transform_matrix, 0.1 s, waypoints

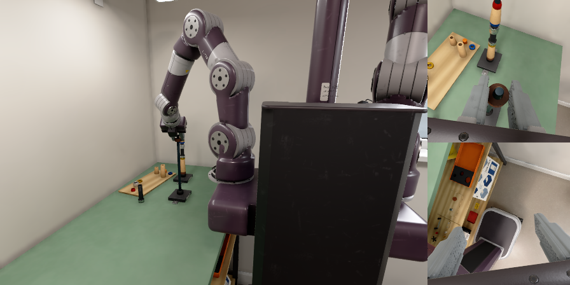R 285 -194 288, 24 36 -90, 51 -84 -20, 94. L 348 462 283, 72 12 -68, 16 -99 0, 29. Base. Camera -539 104 504, 94 21 -25, 22 -98 0
right matrix: 0.824 0.511 0.244 0.285 0.412 -0.837 0.361 -0.194 0.388 -0.197 -0.900 0.288; gripper: 0.094
left matrix: 0.675 0.162 0.719 0.348 0.110 -0.987 0.118 0.462 0.729 0.000 -0.684 0.283; gripper: 0.029
base: 0.000 0.000 0.000

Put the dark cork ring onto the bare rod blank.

right matrix: 0.824 0.511 0.244 0.286 0.412 -0.837 0.361 -0.193 0.388 -0.197 -0.900 0.288
left matrix: 0.678 0.162 0.717 0.348 0.116 -0.987 0.114 0.462 0.725 0.006 -0.688 0.216; gripper: 0.019
base: 0.000 0.000 -0.001
